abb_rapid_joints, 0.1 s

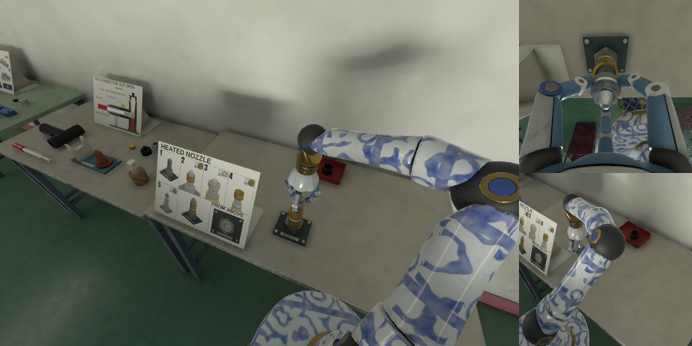R joints 39 47 81 107 -49 72 -169, 468 124 183, 0 1 -100, -68 -73 -1, 38, tips 0 -28 146, 24 14 146, -22 14 146. Torso joints 576. Base. Camera 20 167 752, 69 14 -71, 20 -98 0
MoveAbsJ [39.5,47.1,81.5,107.2,-49.2,71.7,-169.1], vmax, fine, tool0;
g_MoveTo 38.3;
Set_thumb [0.0,-27.6,145.7];
Set_index [23.6,14.2,145.7];
Set_middle [-22.3,13.8,145.8];
Set_torso [575.7];
Set_base [0.0,0.0,0.0];

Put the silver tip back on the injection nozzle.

MoveAbsJ [39.2,47.6,81.0,107.5,-49.8,71.1,-169.3], vmax, fine, tool0;
g_MoveTo 23.6;
Set_thumb [0.0,4.7,127.8];
Set_index [-13.6,-9.4,117.7];
Set_middle [15.1,-8.5,117.3];
